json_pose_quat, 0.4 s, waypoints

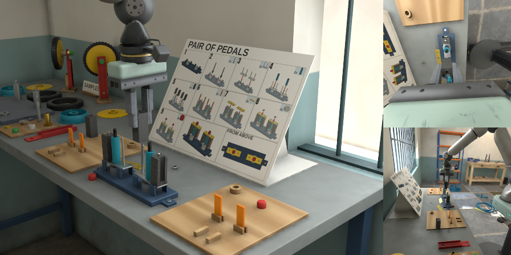R 488 -246 917, 0 0 -100, -100 1 0, 24. Camera -54 -1015 1196, 63 71 -30, 75 -67 -1
{"arm": {"position": [0.488, -0.246, 0.917], "rotation": [0.001, -0.705, 0.709, -0.001], "gripper": 0.024}}

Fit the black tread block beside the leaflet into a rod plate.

{"arm": {"position": [0.487, -0.251, 0.913], "gripper": 0.000}}
